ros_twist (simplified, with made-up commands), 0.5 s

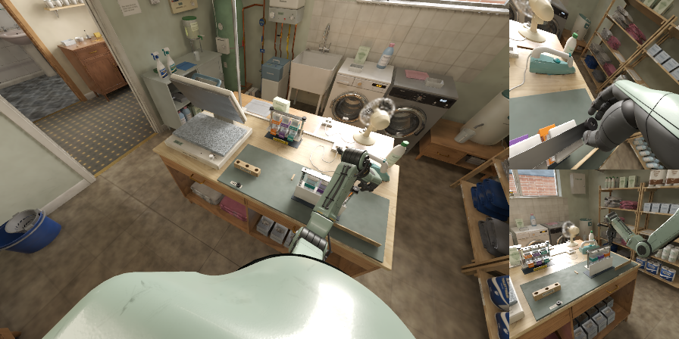R 730 -117 255, 0 0 -100, 63 -78 0, 35, tips 19 30 149, 31 83 150, 8 83 150, -13 48 75. Base. Camera 95 41 944, 54 33 -78, 53 -85 0

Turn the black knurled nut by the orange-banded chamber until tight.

twist: {linear: {x: 0.000, y: 0.000, z: 0.001}, angular: {x: -0.01, y: 0.01, z: 1.45}}
gripper: {position: 0.033}
thumb: {thumb_x: 0.000, thumb_y: 0.000, thumb_z: 0.000}
index: {index_x: 0.000, index_y: 0.000, index_z: 0.000}
middle: {middle_x: 0.000, middle_y: 0.000, middle_z: 0.000}
ring: {ring_x: 0.000, ring_y: 0.000, ring_z: 0.005}
cmd_vel: {linear: {x: 0.000, y: 0.000}, angular: {z: 0.000}}
